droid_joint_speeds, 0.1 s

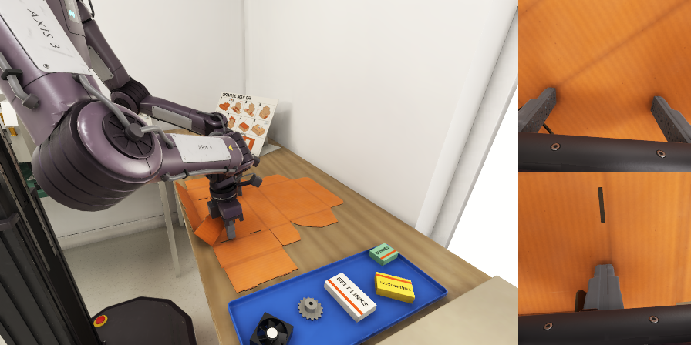R joints 22 31 -58 85 -57 -52 107, 386 -126 22, 9 1 -100, 3 -100 0, 0. L joints 21 9 -42 66 -48 -62 48, 451 37 16, 7 -6 -100, -59 -81 0, 110. Torso joints 870. Base. Camera 232 -653 465, 37 82 -43, 91 -41 1

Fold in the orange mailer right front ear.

[-0.07, 0.34, 0.10, 0.20, -0.02, 0.18, -0.05, 1.00, -0.54, 0.01, 0.91, 1.05, -1.17, -0.82, 0.88, 0.36, -0.012, 0.000, 0.000, 0.00]
